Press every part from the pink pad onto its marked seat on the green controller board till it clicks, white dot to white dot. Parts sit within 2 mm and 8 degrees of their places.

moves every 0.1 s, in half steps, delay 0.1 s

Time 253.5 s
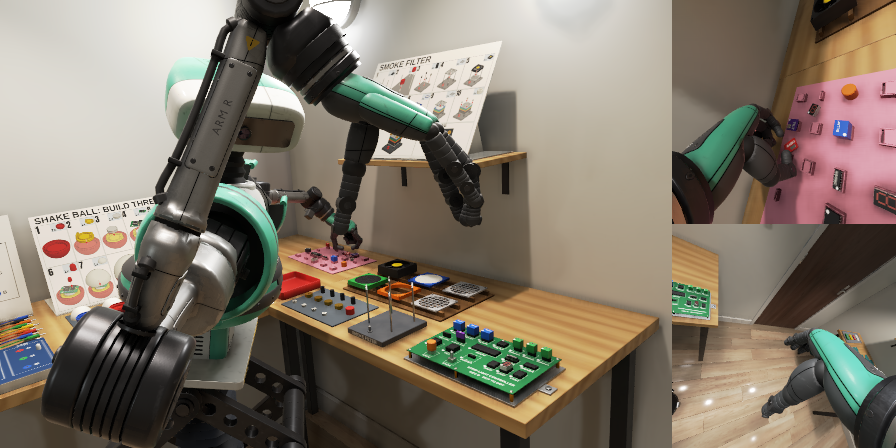C513 R511526367501600500600499506096t515488623i521606624m504606625r487607622l472604602e451549343 L497618668506599512403503523012t517472607i518434608m506457575r490460566l479461559e435553600

L500506500
L500508500
L500508500
L500508500
L500504500
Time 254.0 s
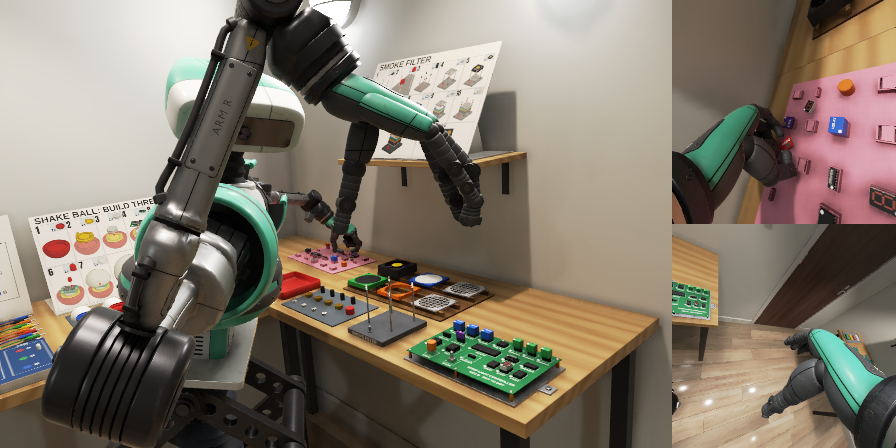C513 R511526367501600500600499506096t515488623i521606624m504606625r487607622l472604602e451549343 L497620668506599512403503523012t517472607i518434608m506457575r490460566l479461559e436553600

hold
hold
Lt500495500i500505500
hold
Li500505500
Li501505500
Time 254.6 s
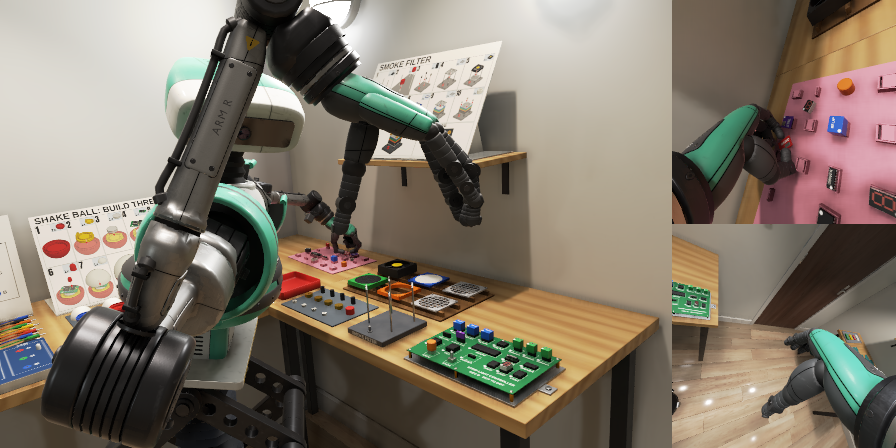C513 R511526367501600500600499506096t515488623i521606624m504606625r487607622l472604602e451549343 L497621668506599512403503523005t517468607i518438608m506457575r490460566l479461559e436553600

Lt500499500i501505500
Lt500501499i500502499m500500499r500500499
Lt500498497i500503497m500500497r500500497l500500498
Ll501500497
Lt501496498i501505498m500500497r500500497
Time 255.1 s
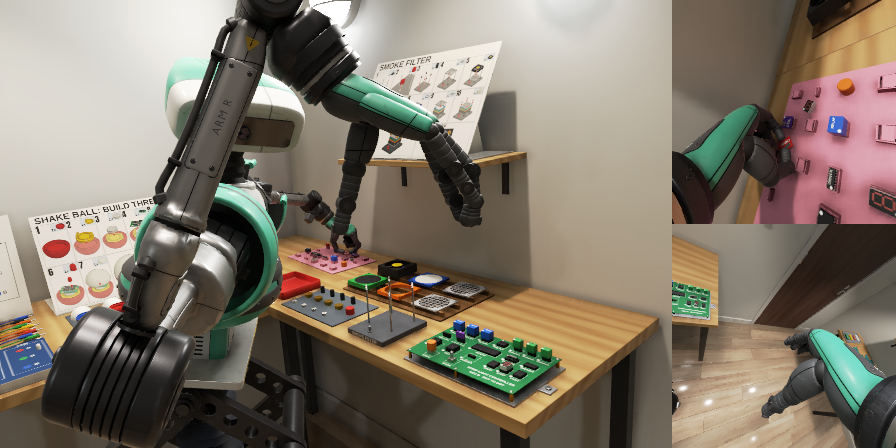C513 R511526367501600500600499506096t515488623i521606624m504606625r487607622l472604602e451549343 L497621668506599512403503523005t517468606i518440608m506456572r490460564l479461557e436553600

Lm500500497r500500497l501499498
Lt500497499m500500497r500500497l500500498
Lm500500497r500500497l500500498
hold
Lm500500497r500499498l500499498
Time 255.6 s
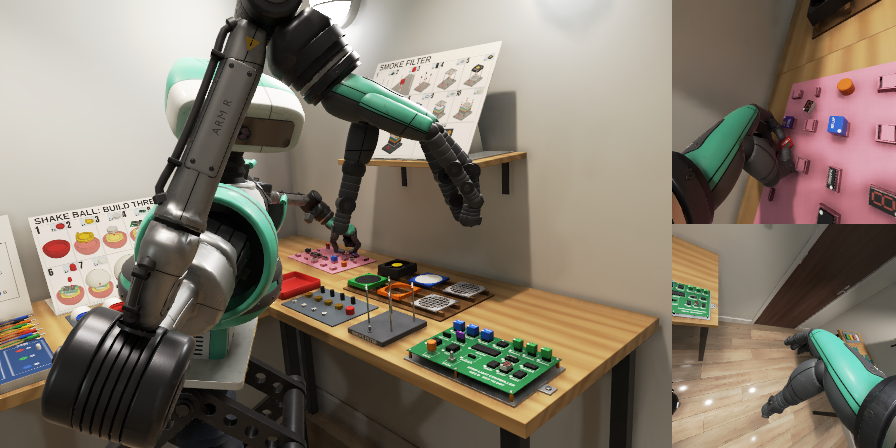C513 R511526367501600500600499506096t515488623i521606624m504606625r487607622l472604602e451549343 L497620668506599512403503523005t518468607i518440608m507456568r490460560l479460554e436553600

hold
hold
L500496500m500499498r499499499l500499499
L500490500
L500480500500498502500
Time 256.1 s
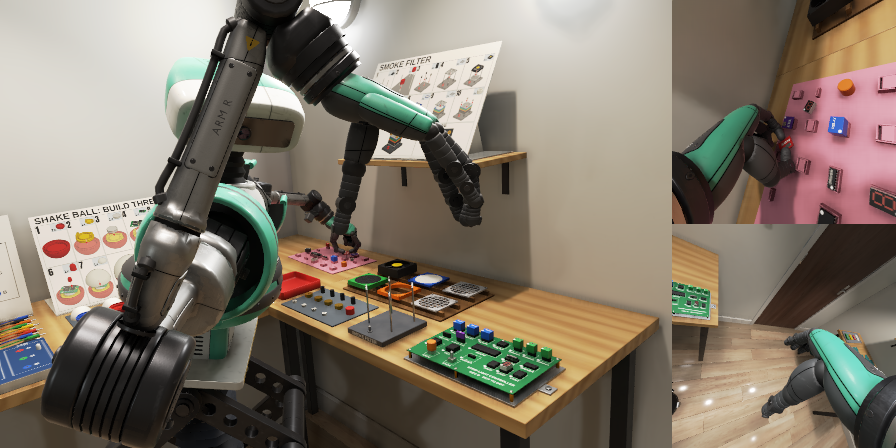C513 R511526367501600500600499506096t515488623i521606624m504606625r487607622l472604602e451549343 L497620668506599512403503523005t518468607i518440608m507456564r490458558l478459552e435553600

L500464498
L500442494
L500428484500502500500e470508496
L502434450500506502500
L504444416500510502500
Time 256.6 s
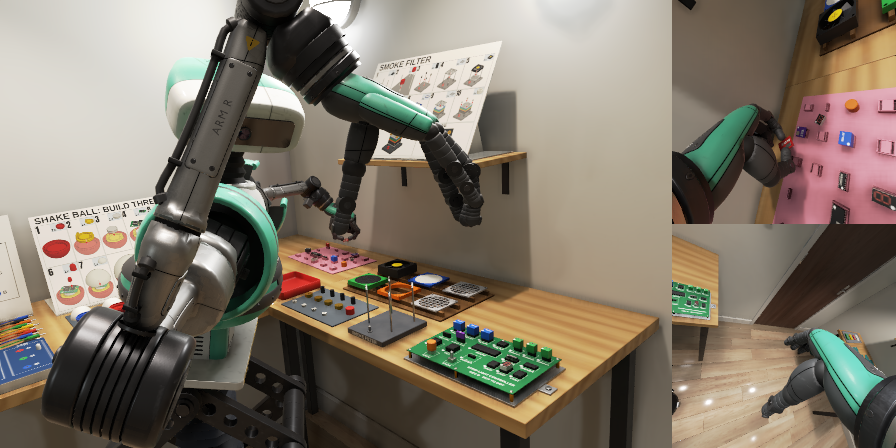C513 R511526367500600500600500506096t515488623i521606624m504606625r487607622l472604602e451549343 L498605663505599512403502525005t518468607i518440608m507455564r490458558l478459552e426555598

L502454396500512502500
L502462384498512502500
L505474376498512500500e438518468
L507484372498510500500e444522466
L509494370e450518466
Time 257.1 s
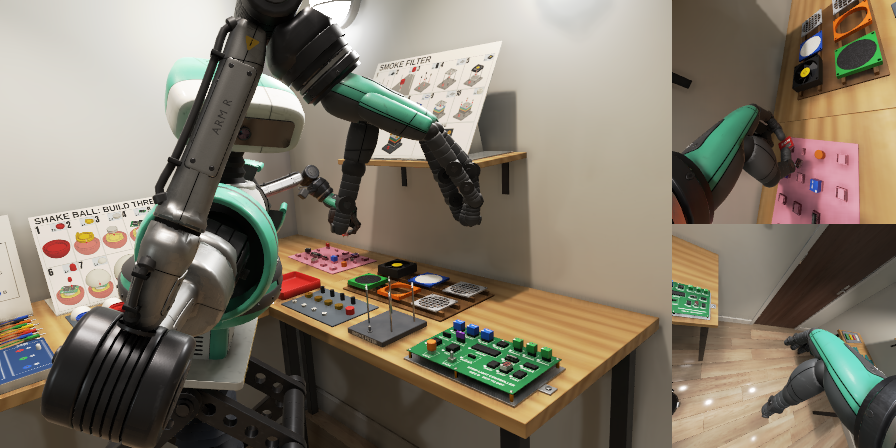C513 R511526367501600500600499506096t515488623i521606624m504606625r487607622l472604602e451549343 L498596632505599513406501534005t518468607i518440608m507455564r490458558l478459552e407560589

L515504366e458508470
L533508366e474498482
L549514370494500500500e496496498
L569514380494496500500e522488518
L582512390496494500500e546480534
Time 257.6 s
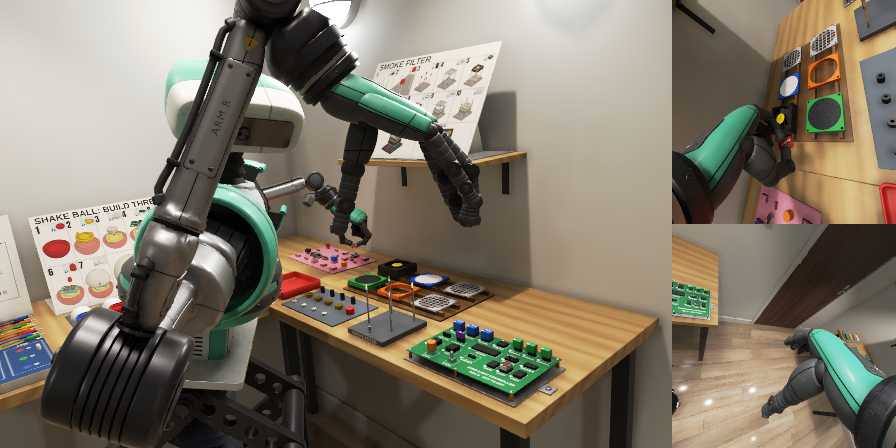C513 R511526367501600500600499506096t515488623i521606624m504606625r487607622l472604602e451549343 L508597597505599511406501533005t518468607i518440608m507455564r490458558l478459552e403560587

L588508396498494500500e566474544
L588504400498492498500e582470546
L588500402498492498500e594468544
L586498400498490500500e610470538
L582494400498488500500
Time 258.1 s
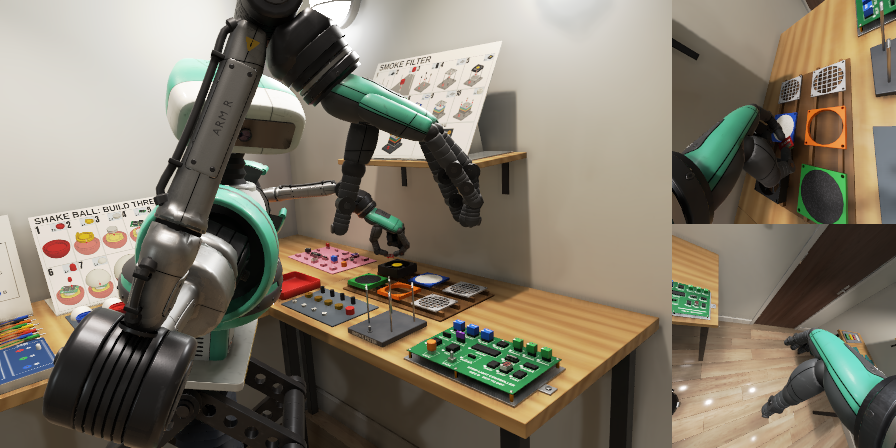C513 R511526367501600500600499506096t515488623i521606624m504606625r487607622l472604602e451549343 L532598570503599511403501525005t518468607i518440608m507455564r490458558l478459552e427552598

L574490400498486498500
L564488396500484498500
L556486392500482498500
L546484388498478498500e628456479
L534486386498474498500e628454463
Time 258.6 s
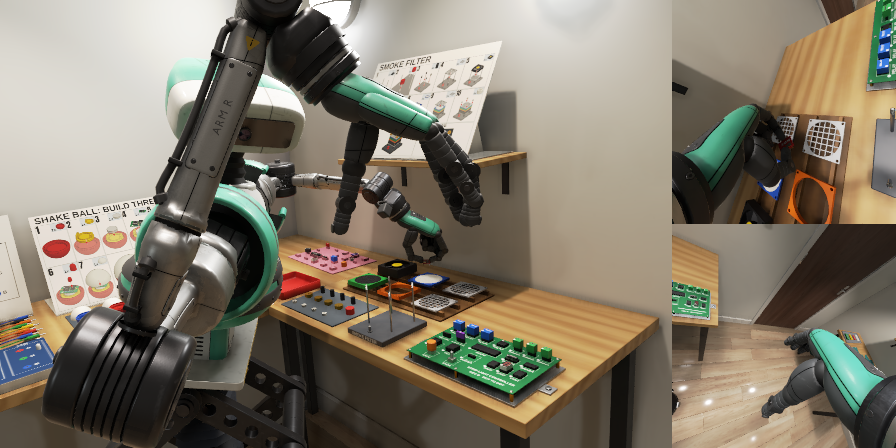C513 R511526367501600500600499506096t515488623i521606624m504606625r487607622l472604602e451549343 L548595544503599511401501512005t518468607i518440608m507455564r490458558l478459552e455543599

L528490384500470498500
L525496382500466498500
L519500378500464498500
L505508378500460498500e620480393
L481518380498458498500e605488380
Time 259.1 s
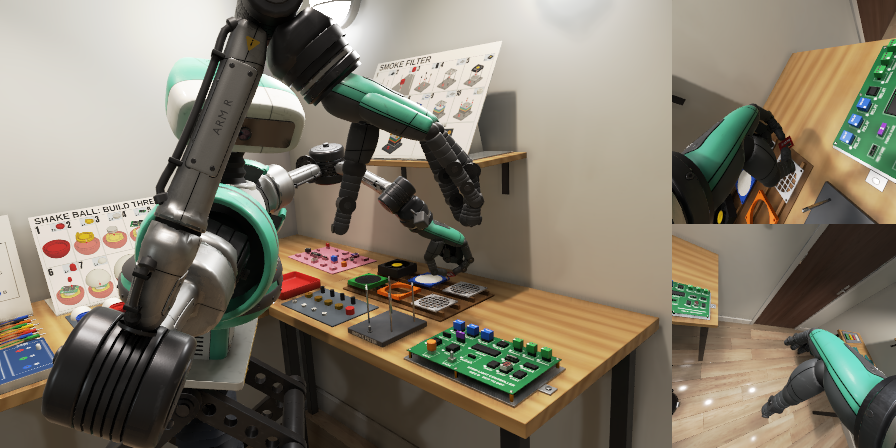C513 R512526367501600500600499506096t515488623i521606624m504606625r487607622l472604602e451549343 L554594508501599511403503477005t518468607i518440608m507455564r490458558l478459552e497532575

L458524388500454498500e589502376
L438530400500452498500e571512380
L430540416500456498500e550500386
L452550448500472498500e528486412
L476556478500486500500e514496450
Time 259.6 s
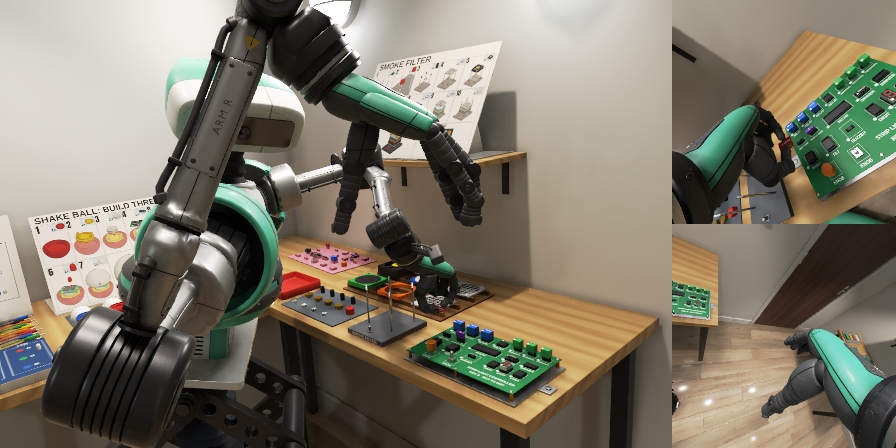C513 R511526367501600500600499506096t515488623i521606624m504606625r487607622l472604602e451549343 L539604484499599511419505442005t518468607i518440608m507455564r490458558l478459552e513532545

L492546496e508512478
L498530500498500502500e504514492
L500514502
hold
hold
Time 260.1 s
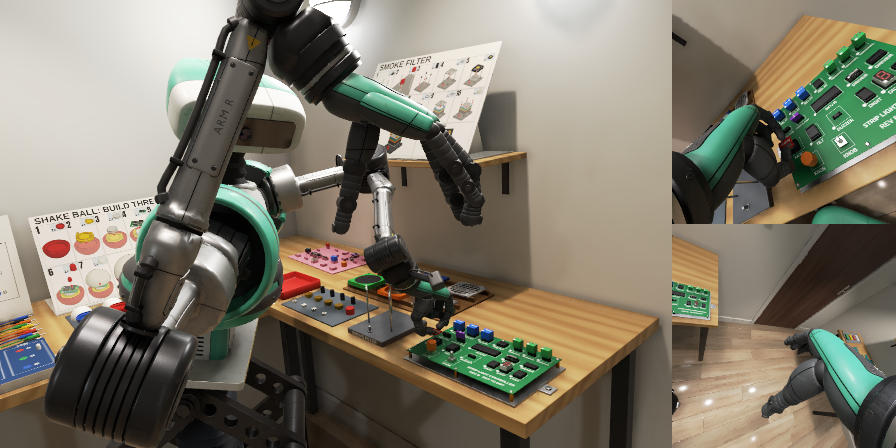C513 R512526367501600500600499506096t515488623i521606624m504606625r487607622l472604602e451549343 L538611483498599510420504441005t518468607i518440608m507455564r490458558l478459552e514534542

hold
hold
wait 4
L502504498496500498500
L504506498492498496500
L502506500
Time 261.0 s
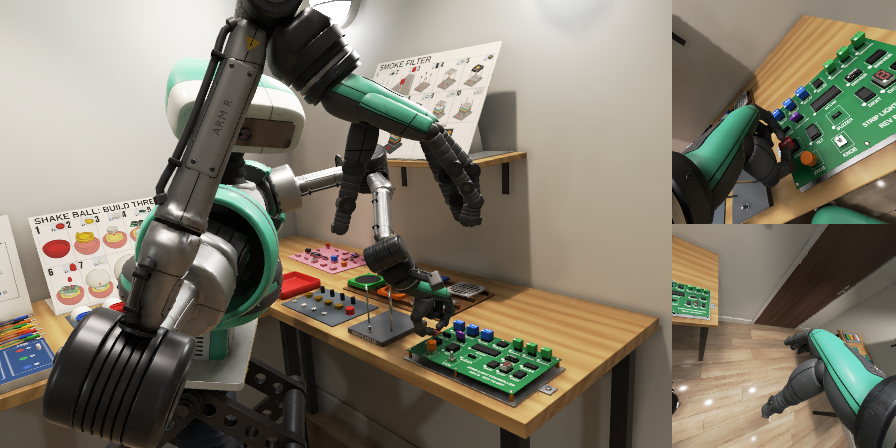C513 R511526367501600500600499506096t515488623i521606624m504606625r487607622l472604602e451549343 L538612483499600508420504440005t518468607i518440608m507455564r490458558l478459552e514534543

L500506500
L500508500
L500506500
L500506500
L500506500
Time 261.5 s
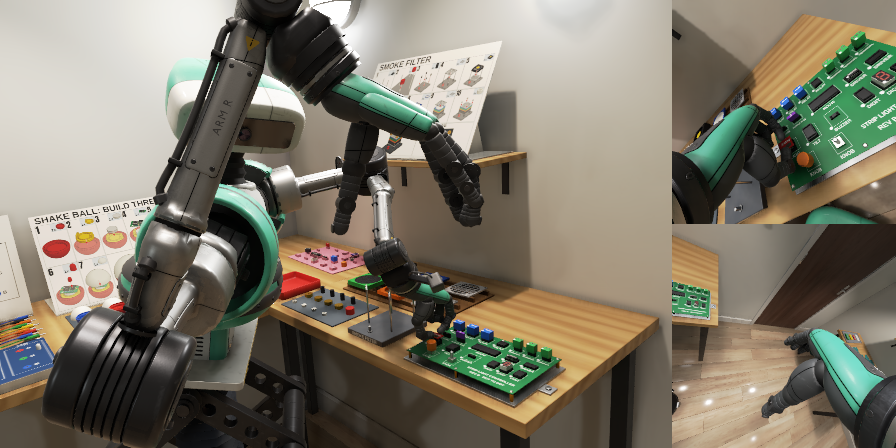C513 R511526367501600500600499506096t515488623i521606624m504606625r487607622l472604602e451549343 L539614483499600507420504440005t518468607i518440608m507455564r490458558l478459552e514535543

L500506500
hold
hold
L500502500t500498499i501504498
L500500500t500499500i500502500
Lt500501500i500499500
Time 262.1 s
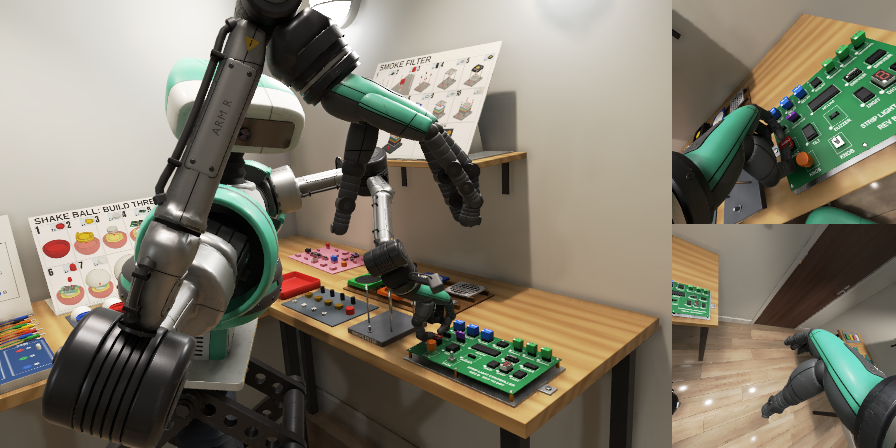C513 R511526367501600500600499506096t515488623i521606624m504606625r487607622l472604602e451549343 L539614483499600507420504440005t518468607i518440608m507455564r490458558l478459552e514535543

L500500500t500502500i500498500
Lt500503500i500497500
Lt500503501i500497500
Lt500503500i500497500
Lt500501500i499497500m500501505r500500502l500501502
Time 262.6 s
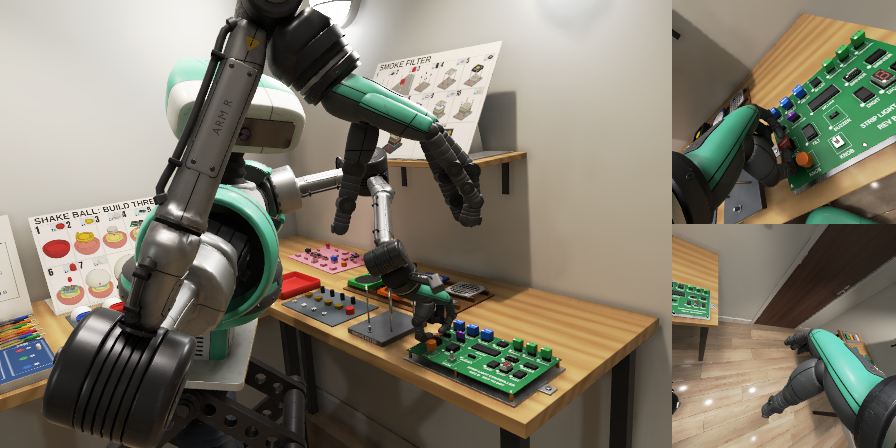C513 R511526367501600500600499506096t515488623i521606624m504606625r487607622l472604602e451549343 L539614483499600507420503440011t518472607i518436608m507455564r490458558l478459552e514535543

Lm500500506l501503503
L500498500m500500506r500501506l501502504
L500492500m500500505l501502503
L500488500m500501504r500501505l500500502
L500488500r500500502l500500502
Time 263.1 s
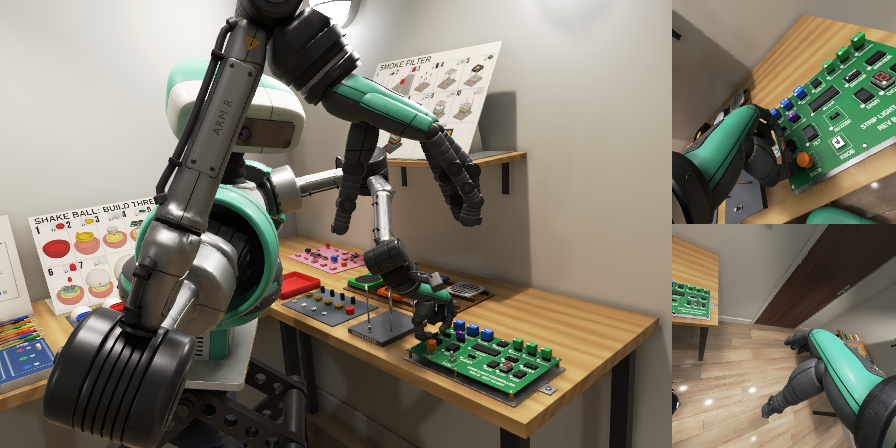C513 R511526367501600500600499506096t515488623i521606624m504606625r487607622l472604602e451549343 L539613483499600507420503440012t518472607i517434608m507456572r490459564l479462557e514535543

L498490500t500497500i501504500r500500502l500499503
L498492502498500496500t500495500i501506500
L496496502496502492500i501506500
L494500502496502492500i501506500
L496500502498500492500t499498499
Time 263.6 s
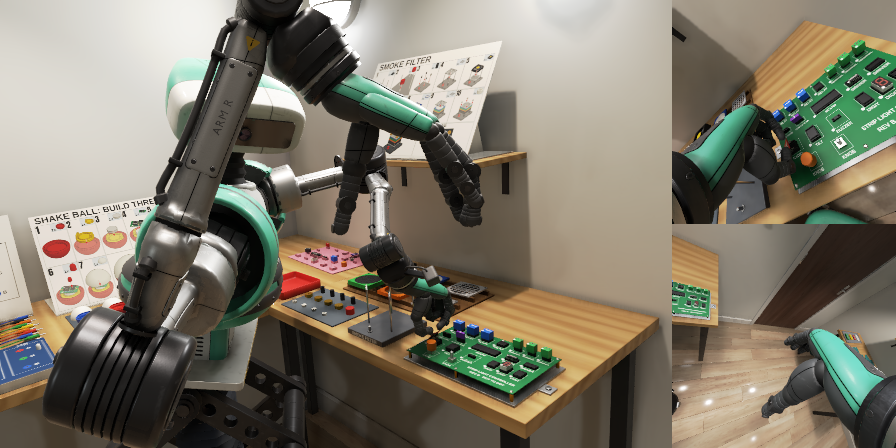C513 R511526367501600500600499506096t515488623i521606624m504606625r487607622l472604602e451549343 L538611483504600504420506440003t518467607i519441609m507457574r490459566l478461560e513534545

Li500503499
L500502500t500497500
L500508500t500497500
L498514500t501500500i500501500
L498520502t501499499i501504498m500500499r500500498l501500499e502504494
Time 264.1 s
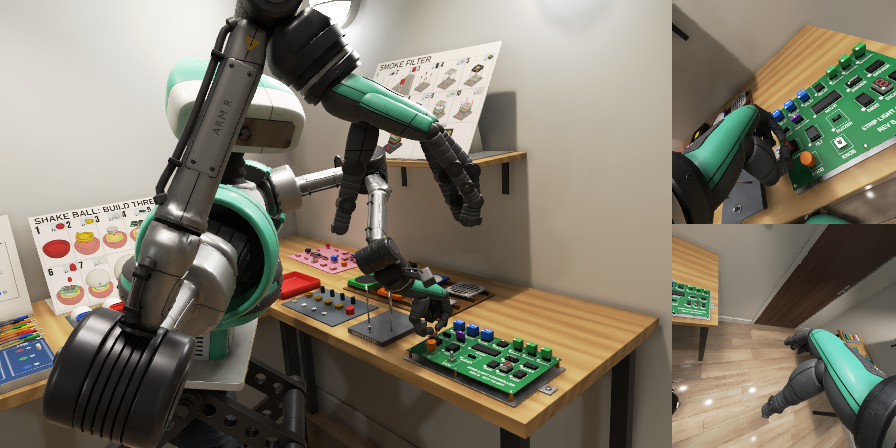C513 R511526367501600500600499506096t515488623i521606624m504606625r487607622l472604602e451549343 L538612483506600504420507440000t518464606i518443608m507457574r490459566l478461560e514535545

L498524502500500500500t500497499i501507497m500500497r500500497l501500497
L498520502m500500497
L496520500m500500497r500500497l501500497
L496520500t500499501i501507496m500500497r500500497
L496522500i501508496m500500497r500500497l500500498
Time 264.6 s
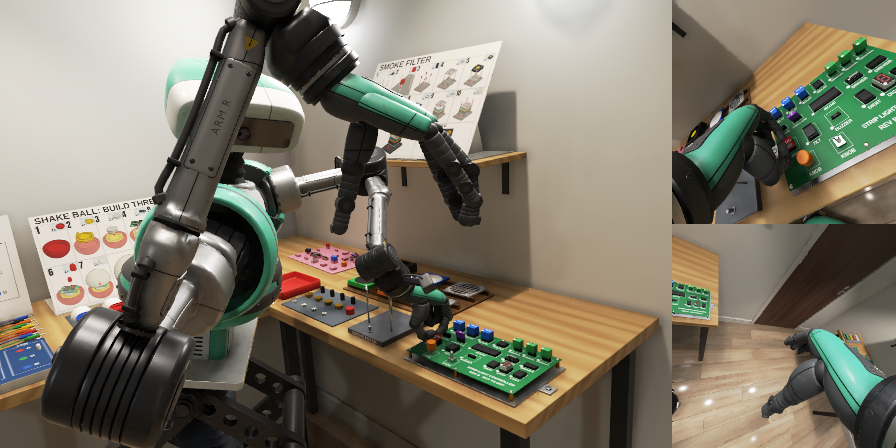C513 R511526367501600500600499506096t515488623i521606624m504606625r487607622l472604602e451549343 L538615483507600504420508440000t518461602i518442608m507457569r490460562l479461556e514536544

Lm500500497r500500497l500500498
hold
Lm500500497r500499497l500499498
L494516500
Lm500500498l500500498
L496510502t500501504i501506498m500500501r500500501l501501501
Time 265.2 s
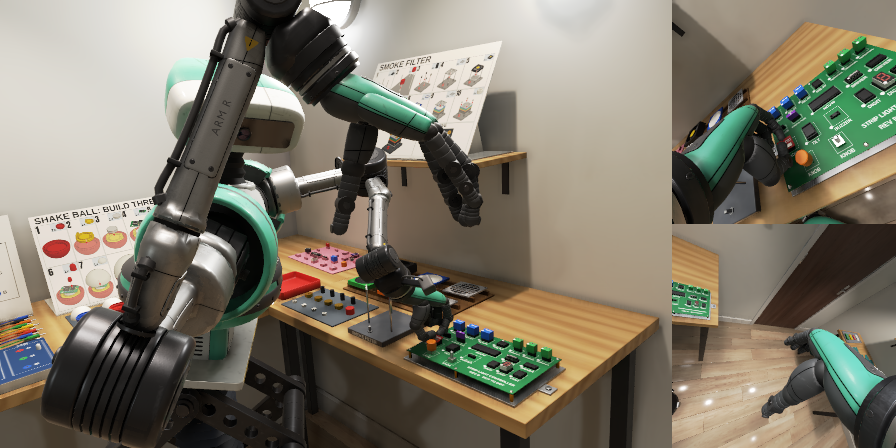C513 R511526367501600500600499506096t515488623i521606624m504606625r487607622l472604602e451549343 L539615483507600504420508440000t518461601i518442608m507457564r490459558l478460552e514536544

L498506504t499504505i500500499m500500506r500501504l500500503
L502504504t499506505i499497500l500501504
L504502504t499507505i500496500m500500505r500500507l500501506
L504500506t499507505r500500505
L504500504t499507505i500499500m499500502l501500502
